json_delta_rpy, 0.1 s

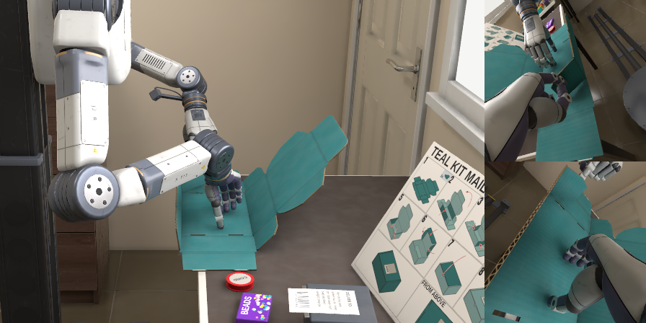R 336 -60 18, 18 0 -98, 9 100 2, 66, tips 15 5 124, 19 85 126, 4 87 125, -13 88 122, -28 90 109. L 280 199 48, 3 -15 -99, -17 97 -15, 0, tips 32 -78 94, 29 -108 122, 5 -40 64, -9 -37 59, -22 -37 54. Base. Camera 240 -1583 720, 9 93 -35, 100 -8 3

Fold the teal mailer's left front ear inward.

{"right": {"grip": 0.68}, "left": {"position": {"x": 1.4, "y": -10.9, "z": 3.6}, "rotation": {"roll": 1.7, "pitch": 0.3, "yaw": -0.1}}}
